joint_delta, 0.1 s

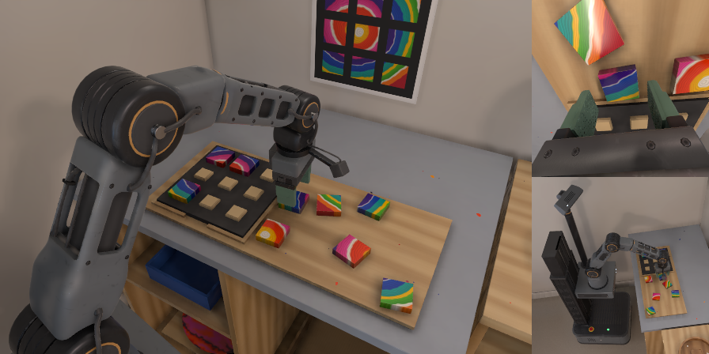R joints 1 27 94 0 59 75, 542 -10 58, 0 0 -100, -97 -23 0, 66. Torso joints 361. Base. Camera 23 -393 636, 57 51 -65, 63 -77 -5

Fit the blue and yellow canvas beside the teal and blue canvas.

R499514510500475501500 B500500500
